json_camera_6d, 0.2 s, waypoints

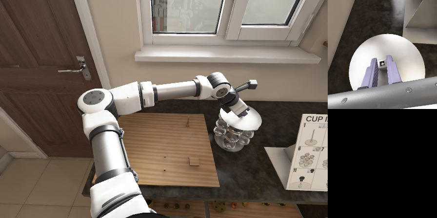R 321 9 640, 68 38 63, 28 66 -70, 18. Base. Head -15 43. Camera 640, 0 -73 -68
{"arm": {"position": [0.321, 0.009, 0.640], "rotation": [0.679, -0.651, -0.339, 0.284, 0.659, -0.696], "gripper": 0.018}, "base": [0.000, 0.000, 0.000], "head": [-0.263, 0.749]}

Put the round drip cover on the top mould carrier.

{"arm": {"position": [0.321, 0.017, 0.648], "rotation": [0.678, -0.652, -0.339, 0.285, 0.659, -0.696], "gripper": 0.000}, "base": [0.000, 0.000, 0.000], "head": [-0.263, 0.749]}
